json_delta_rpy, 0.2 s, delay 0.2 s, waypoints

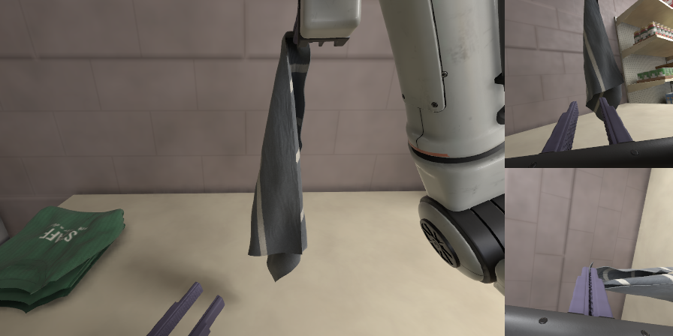R 572 -74 1414, 96 -5 -27, -27 -1 -96, 2. L 468 80 997, 81 -54 24, -55 -83 0, 40. Base. Head 0 22. Camera 163 0 1363, 93 0 -38, 0 -100 0

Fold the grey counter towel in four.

{"right": {"position": {"x": 3.0, "y": 0.3, "z": 1.8}, "rotation": {"roll": 0.1, "pitch": 0.0, "yaw": 0.0}, "grip": 0.00}, "left": {"position": {"x": 2.9, "y": -2.3, "z": 1.9}, "rotation": {"roll": 0.2, "pitch": -0.1, "yaw": -0.2}}, "base": {"forward": 0.4, "left": 0.0, "turn_left": 0.0}, "head": {"pan": -0.8, "tilt": 0.4}}
